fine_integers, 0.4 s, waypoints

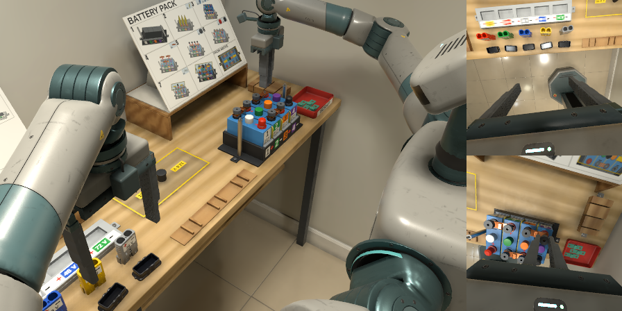R 626 -518 153, -1 1 -100, 1 -100 -1, 22. L 451 286 292, 0 0 -100, 0 -100 0, 128. Base. Camera 81 565 803, 41 -67 -62, -85 -53 0
62574,-51799,15303,-31360,-206,118,2211,45120,28639,29189,31408,9,-14,12800,0,0,0

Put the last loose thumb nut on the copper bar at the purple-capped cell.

62649,-51820,14110,-31353,-343,135,22,45110,28676,29176,31407,10,-16,12800,5,-20,-1
